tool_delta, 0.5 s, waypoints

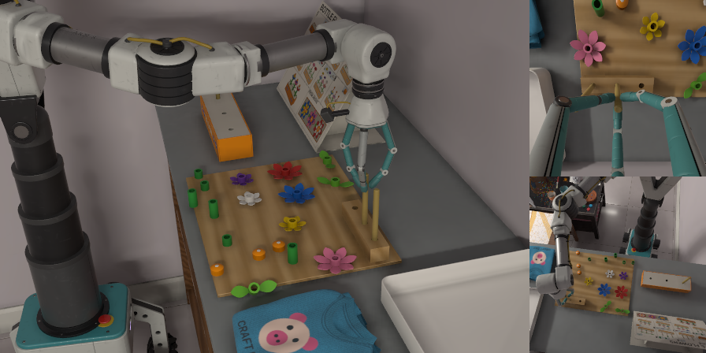R 168 771 1234, 0 100 0, 29 0 96, 10, tips 0 -11 199, 10 5 199, -11 6 199. Base. Camera 1709, -3 52 86, 100 5 0

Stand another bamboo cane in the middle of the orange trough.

R508508451500500500490t500508497i488494495m512493495 B500500500
